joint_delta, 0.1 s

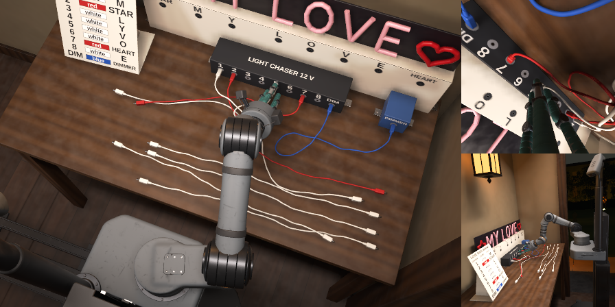R joints 70 -84 56 114 33 -59 102, 692 -74 55, 86 -2 -50, -50 1 -86, 26. Torso joints 736. Base. Camera -74 -238 1522, 34 14 -93, 35 -94 -1

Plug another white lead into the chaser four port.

R500500499500500500500505 B500500500
